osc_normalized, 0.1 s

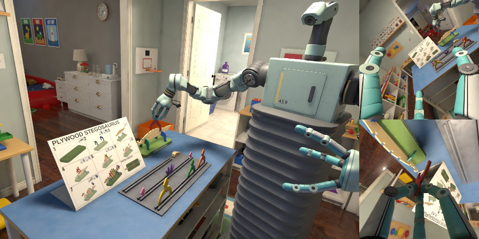R 301 -630 261, 28 -31 -91, 76 65 1, 1, tips 0 -12 146, 5 5 145, -5 4 145. L 437 148 415, 12 -99 -7, -98 -11 -16, 142, tips 0 82 147, 71 -41 147, -71 -41 147. Base. Camera 989 287 652, -65 -69 -32, -74 67 7

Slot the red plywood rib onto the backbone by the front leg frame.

[-0.027, -0.115, -0.041, 0.000, 0.001, -0.102, 0.72, 0.000, 0.000, 0.000, 0.000, 0.000, 0.000, 0.000, 0.000, 0.000, 0.000, 0.000, 0.000, 0.000, 0.000, 0.000, -1.00, 0.000, 0.000, 0.000, 0.000, 0.000, 0.000, 0.000, 0.000, 0.000, 0.000, 0.000, 0.000]
